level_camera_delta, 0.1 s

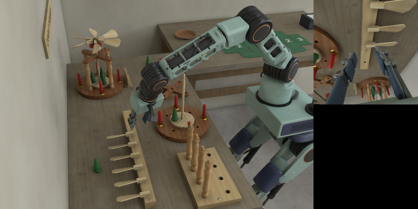R -70 763 978, -21 90 38, -86 1 -51, 45. Base. Camera 900, 0 58 82, 100 1 0

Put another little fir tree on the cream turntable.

R470504470500465502500 B500500500
